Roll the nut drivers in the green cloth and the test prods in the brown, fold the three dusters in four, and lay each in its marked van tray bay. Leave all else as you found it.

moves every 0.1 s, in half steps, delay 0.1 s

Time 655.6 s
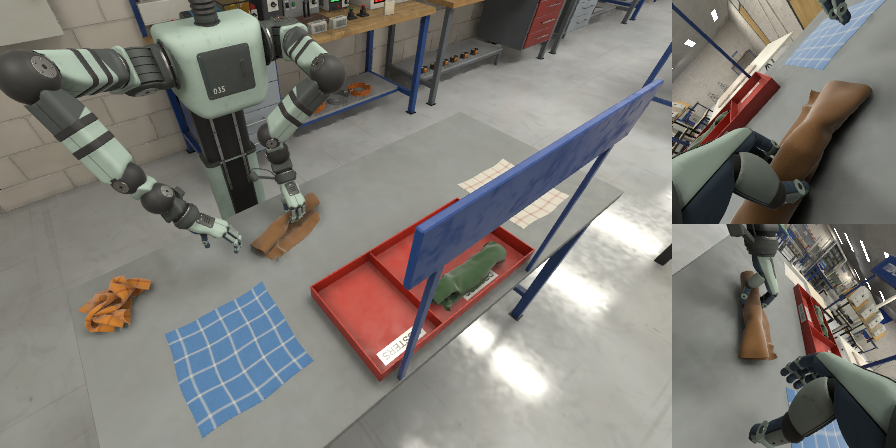C545 R426666401500600500600500505066t513500604i518578605m503578605r489579603e365558405 L466682440493600495442500582014t515482605i517452605m501458607r489460603e495585471

hold
L499500504
L497504505502500499500
L497506505
L497506505e503510501
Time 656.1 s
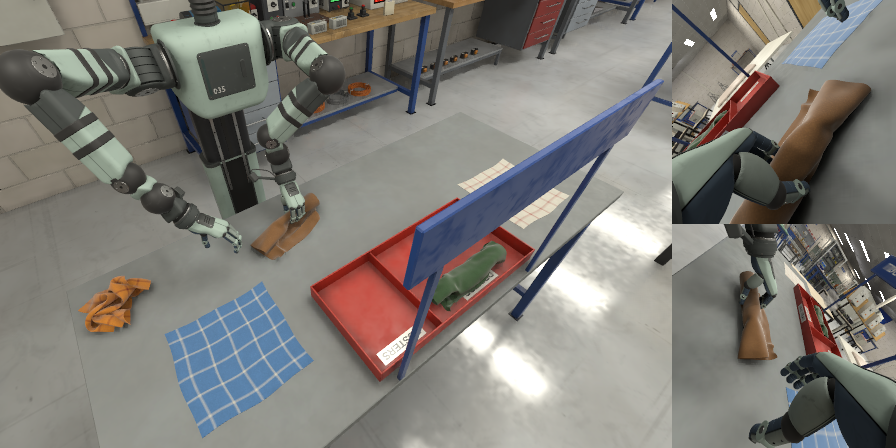C545 R426666401500600500600500505066t513500604i518578605m503578605r489579603e365558405 L466683441493600495442500582014t515482605i517452605m501458607r489460603e495585471

L497506505502500499500e501510502
L497506505501498497500e497512497
L499504504e495508497
L499502504500500500500
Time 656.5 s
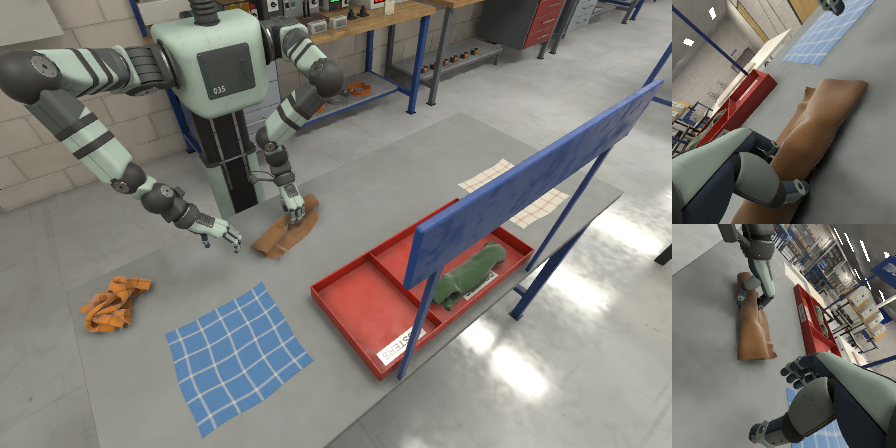C545 R426666401500600500600500505066t513500604i518578605m503578605r489579603e365558405 L466685441494600496441500581014t515482605i517452605m501458607r489460603e494587471

L499498503500500500500
L501498502
hold
hold
hold
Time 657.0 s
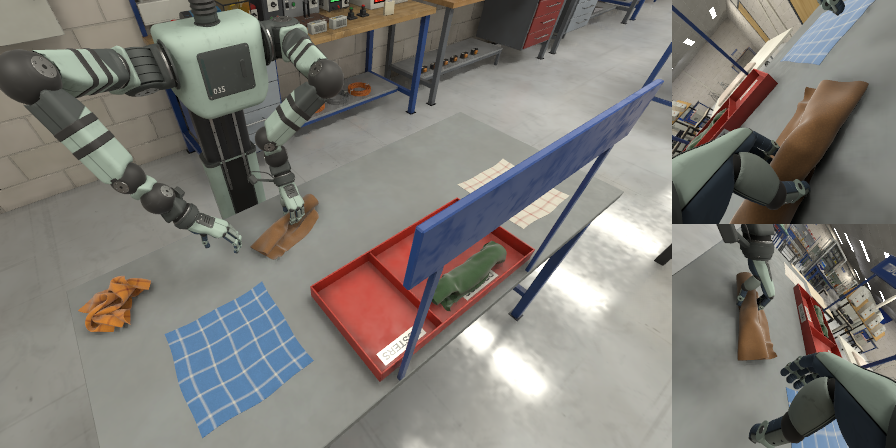C545 R426666401500600500600500505066t513500604i518578605m503578605r489579603e365558405 L466685441494600496441500581014t515482605i517452605m501458607r489460603e494588471

hold
L498498507
L497498509t498485497i500504499m502503498r500497500
Lt498496499i501491501m500488501r499483501
Lt497507499i501480500m501475499r499474500
L499498504t498511499i500482500m501474498r500473500
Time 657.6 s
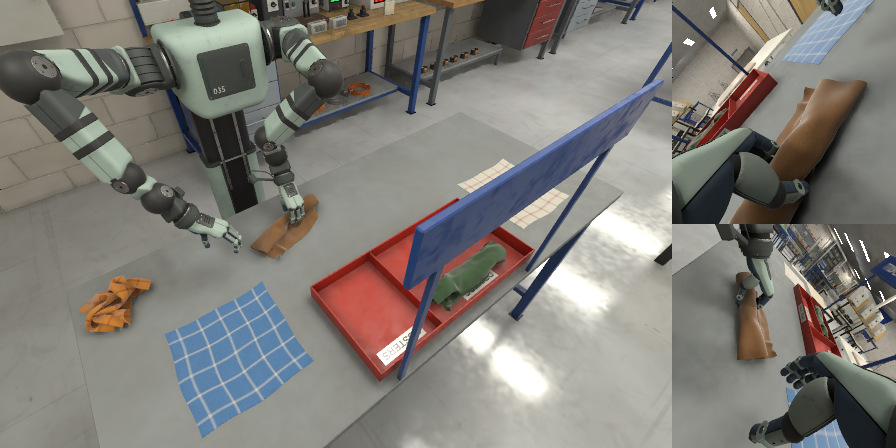C545 R426666401500600500600500505066t513500604i518578605m503578605r489579603e365558405 L465685442494600496441500581016t515481605i517450606m502455607r489456603e494588470

Lt499512499i500483499m502479497r501484499
Lt500506500i500493500m501491499r501492499
Li500497500r501497499
hold
